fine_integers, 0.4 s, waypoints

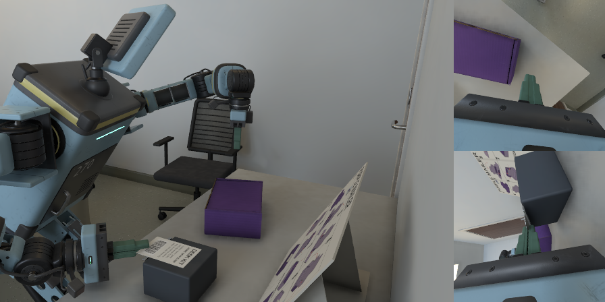R 430 -343 76, 87 50 -1, -1 0 -100, 0. L 540 155 177, 0 0 -100, -13 99 0, 0. Base. Camera 733 -1002 510, -18 94 -29, 98 20 4
42954,-34276,7559,-14156,8205,-8095,30,54006,15488,17653,2121,-31299,30,0,0,0,0

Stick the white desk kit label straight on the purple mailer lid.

42338,-33956,8873,-14180,8137,-8030,0,53971,15491,17671,2120,-31306,33,0,-1,1,-1
